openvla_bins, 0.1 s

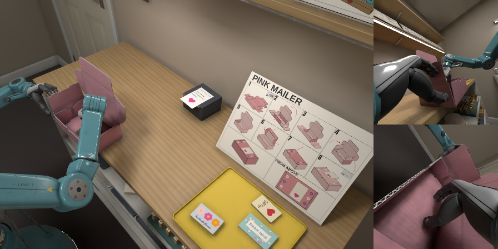R -355 14 1100, 12 59 80, -73 -50 47, 59, tips 15 11 125, 21 85 126, 4 85 125. L -524 -73 1104, 65 74 -18, -58 63 51, 62, tips 15 -8 124, 22 -85 125, 4 -85 125. Base. Camera 1630, 0 -70 -71

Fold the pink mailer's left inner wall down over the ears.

128 128 128 128 128 128 115 128 128 128 128 128 128 128 128 128 138 127 127 148 137 132 165 128 128 128 128 128 128 128 128 128 128 128 128
